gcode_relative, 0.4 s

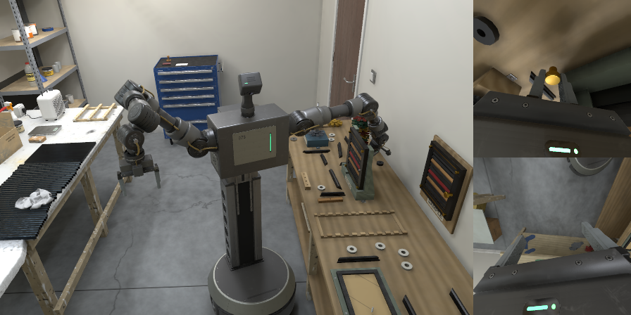R 378 -538 1279, 0 0 -100, 0 100 0, 110. L -36 794 838, -25 -12 -96, 43 -90 0, 26. Base. Camera 1516 -535 2001, -83 26 -49, 33 94 -5

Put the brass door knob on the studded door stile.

T2 G91 G1 X0.2 Y0.4 Z1.8 A0.0 B0.0 C0.0 S0.0
